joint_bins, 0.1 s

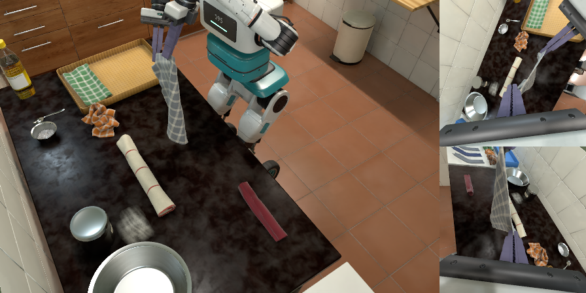R joints 114 32 -81 116 -93 72 33, 455 17 1080, 50 43 -75, 79 -58 20, 2. L joints 132 35 -85 80 108 -103 -15, 496 176 1212, 39 -12 -91, -85 -44 -30, 2. Torso joints 277. Base. Camera 974 1015 1897, -41 -50 -77, -77 63 0

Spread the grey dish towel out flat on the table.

130 132 131 123 137 132 110 0 129 128 123 127 132 132 138 0 129 128 128 128
